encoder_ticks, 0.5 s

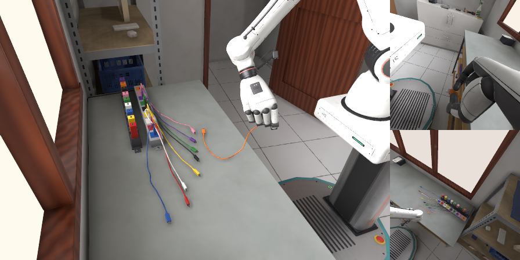R joints 34 28 118 -127 -82 79, 371 -101 76, -33 7 -94, 22 98 0, 1, tips 26 49 155, 26 80 158, 9 64 89, -14 61 79, -31 60 72. Torso joints 566. Base. Camera 881 559 651, -25 -76 -61, -95 31 0
2430,2361,3392,607,1117,2950,1,26,49,155,26,80,158,9,64,89,-14,61,79,-31,60,72,566,0,0,2048

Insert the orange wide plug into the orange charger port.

2431,2363,3391,609,1116,2949,0,27,63,148,28,66,150,9,64,88,-15,61,79,-31,60,72,566,0,-139,2048
